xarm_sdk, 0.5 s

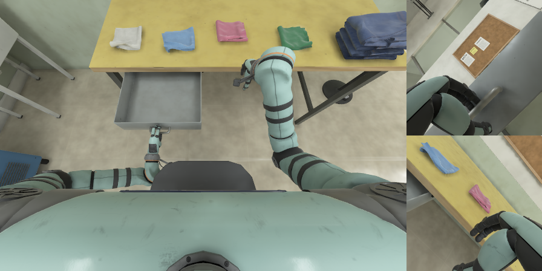R 490 -156 901, 9 0 -100, 100 -1 9, 50, tips 13 8 105, 18 71 105, 3 71 106. L 352 210 709, 85 -1 -53, -53 0 -85, 30, tips 13 -18 105, 18 -61 105, 3 -61 105. Base. Head 0 63. Camera 125 1 1323, 32 0 -95, 0 -100 0
right.set_servo_cartesian([489.6, -156.3, 901.3, 174.9, 0.2, 89.6])
right.set_gripper_position(530)
right.move_thumb(13.0, 7.8, 104.7)
right.move_index(18.1, 70.8, 105.2)
right.move_middle(3.4, 70.6, 105.6)
left.set_servo_cartesian([351.8, 209.6, 709.1, -122.0, 0.0, -90.4])
left.set_gripper_position(316)
left.move_thumb(12.7, -18.2, 104.6)
left.move_index(18.2, -60.8, 105.4)
left.move_middle(3.0, -60.7, 104.7)
base.move(0.0, 0.0, 0.0)
head.move(-0.1, 63.0)

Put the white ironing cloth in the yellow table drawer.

right.set_servo_cartesian([489.4, -156.4, 901.4, 174.9, 0.2, 89.6])
right.set_gripper_position(533)
right.move_thumb(13.1, 7.6, 104.7)
right.move_index(18.1, 70.5, 105.5)
right.move_middle(3.5, 70.7, 105.5)
left.set_servo_cartesian([347.3, 209.9, 710.4, -131.5, -0.1, -89.9])
left.move_thumb(12.5, -17.7, 104.5)
left.move_index(18.3, -60.7, 105.4)
left.move_middle(2.5, -60.5, 104.8)
base.move(-0.1, 0.0, 0.0)
head.move(-0.1, 62.9)
